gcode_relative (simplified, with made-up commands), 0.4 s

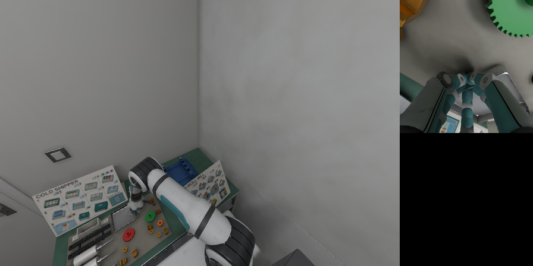R 626 276 27, 12 22 -97, -4 97 22, 12, tips 0 -10 147, 10 -2 147, 9 14 147, -8 14 147, -9 -2 150. Base. Camera 16 141 1033, 67 -44 -60, -55 -83 0

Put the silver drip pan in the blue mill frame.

G91 G1 X0.0 Y-0.8 Z21.4 A6.3 B0.3 C0.8 S0.0
M100 (thumb) 0.0 -1.0 -0.3
M100 (index) 1.1 0.0 0.0
M100 (little) -1.2 1.1 0.5
